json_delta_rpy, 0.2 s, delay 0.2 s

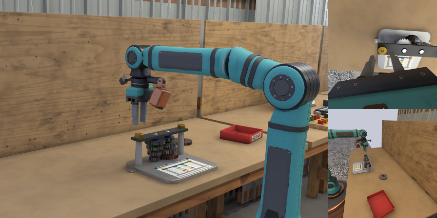R 587 22 185, 0 0 -100, 25 -97 0, 42. Camera -459 1051 525, 66 -73 -20, -74 -67 3

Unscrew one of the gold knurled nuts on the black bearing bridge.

{"arm": {"position": {"x": -0.1, "y": 0.2, "z": -16.2}}}
